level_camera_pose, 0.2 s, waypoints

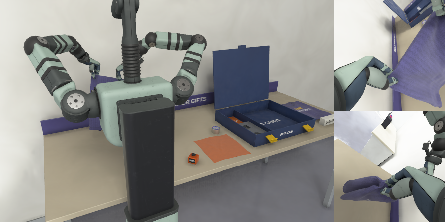R -229 380 1252, -3 100 -1, -100 -3 -7, 2, tips 12 26 105, 18 41 105, 5 41 105, -11 40 103. L -395 380 1366, 3 100 3, -57 4 -82, 2, tips 12 -26 105, 18 -42 105, 2 -41 106, -11 -39 102. Base. Camera 813, 0 40 92, 100 1 0
R443595563497600499400497493002t500500500i500500500m500500500r500500500 L401595591503600503443504418002t500500500i500500500m500500500r500500500 B500500500

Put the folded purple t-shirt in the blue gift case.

R444593568496600500400496493000t504534484i498482491m500490495r501498499 L399593591503600505452505413000t505469486i497519490m503511494r500501500
